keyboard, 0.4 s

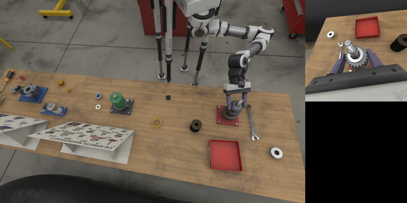R 350 769 311, 8 67 -74, -99 1 -10, 63. Base. Camera 1715, -9 90 42, 99 10 0

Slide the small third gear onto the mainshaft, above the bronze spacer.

> r1 z15
